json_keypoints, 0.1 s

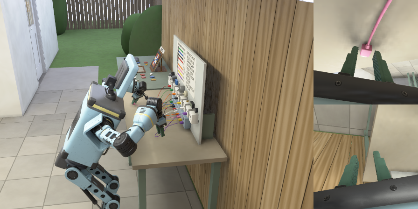R 411 -321 252, 20 8 -98, -37 93 0, 30. L 319 684 25, -35 37 -86, -73 -68 1, 30. Base. Camera 156 -1918 1160, 13 90 -41, 99 -14 0
{"right": {"points": [387.0, -330.7, 369.7, 420.0, -344.3, 252.5, 401.5, -298.2, 252.4]}, "left": {"points": [361.6, 640.2, 128.2, 300.9, 667.4, 25.3, 337.2, 701.3, 24.8]}, "base": [0.0, 0.0, 0.000]}

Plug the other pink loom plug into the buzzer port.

{"right": {"points": [387.2, -330.9, 369.8, 420.3, -344.6, 252.6, 401.8, -298.5, 252.5]}, "left": {"points": [361.3, 640.7, 125.2, 300.8, 668.0, 22.2, 337.0, 701.8, 21.7]}}
